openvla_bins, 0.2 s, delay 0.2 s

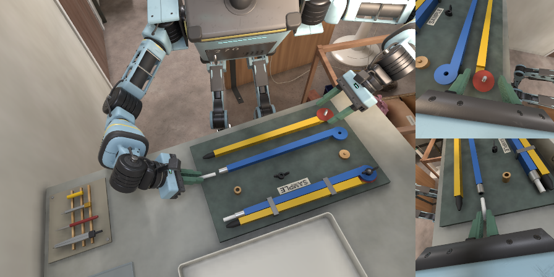R -29 111 753, 76 14 63, 29 80 -53, 8. L 363 -83 808, -63 55 55, -24 -81 53, 62. Base. Camera 727, -12 -51 -85

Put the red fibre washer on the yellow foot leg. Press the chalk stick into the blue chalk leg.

128 128 128 128 128 128 0 106 137 115 128 126 127 134 128 128 128
